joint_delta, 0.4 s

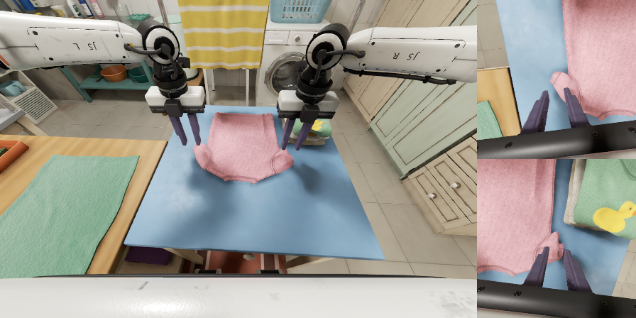R joints 106 35 -105 95 -78 83 60, 482 -162 866, 0 0 -100, -4 -100 0, 32. L joints 109 30 -110 90 -74 80 55, 500 150 868, 0 0 -100, 0 -100 0, 32. Torso joints 266. Base. Head 0 52. Camera 145 0 1228, 61 0 -79, 0 -100 0

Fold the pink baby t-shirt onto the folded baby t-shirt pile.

R470517483533466465518500 L471492480506477462597500 B500500500
